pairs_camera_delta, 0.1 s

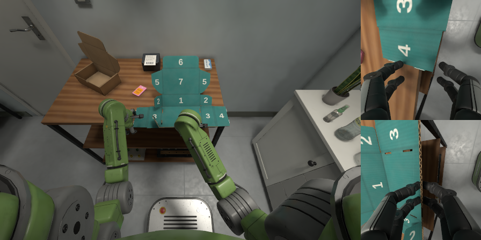R 26 36 748, 0 10 99, 1 99 -10, 0, tips 18 -5 146, 18 7 146, -18 7 145, -18 -5 146. L -265 17 797, -3 21 98, 9 97 -21, 73, tips 18 45 147, 18 -44 147, -18 -44 147, -18 45 147. Base. Head 0 56. Camera 1481, 0 -56 -83

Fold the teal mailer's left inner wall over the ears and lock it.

R: position x=+0 y=+0 z=+1 rotation rx=-0.1 ry=+0.0 rz=+0.1 thumb thumb_x=+0 thumb_y=+25 thumb_z=-16 index index_x=+0 index_y=-38 index_z=-27 middle middle_x=+0 middle_y=-35 middle_z=-24 ring ring_x=+0 ring_y=+37 ring_z=-27 | L: position x=+0 y=-14 z=+10 rotation rx=+2.9 ry=-0.4 rz=+0.3 grip=+1 thumb thumb_x=+0 thumb_y=+0 thumb_z=+0 index index_x=+0 index_y=+0 index_z=+0 middle middle_x=+0 middle_y=+0 middle_z=+0 ring ring_x=+0 ring_y=+1 ring_z=+0 | head pan=+0.1 tilt=+0.0
